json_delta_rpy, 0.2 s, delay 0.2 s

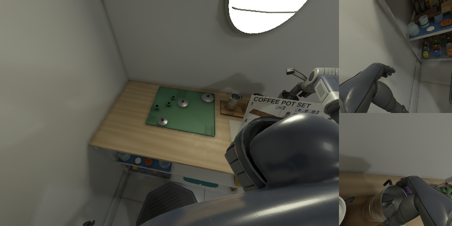R 257 -841 959, 0 0 -100, 29 -96 0, 80, tips 14 -6 125, 23 89 126, 6 89 126, -10 43 56, -22 42 51. L 140 362 602, 0 0 -100, -100 -10 0, 96, tips 15 12 123, 21 -106 124, 4 -106 125, -13 -107 122, -28 -104 102. Base. Camera 98 -33 1455, 55 -25 -80, -41 -91 0

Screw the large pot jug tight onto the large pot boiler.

{"right": {"position": {"x": 1.1, "y": -0.5, "z": -0.6}, "rotation": {"roll": -0.1, "pitch": -0.4, "yaw": 12.5}, "grip": 0.68}}
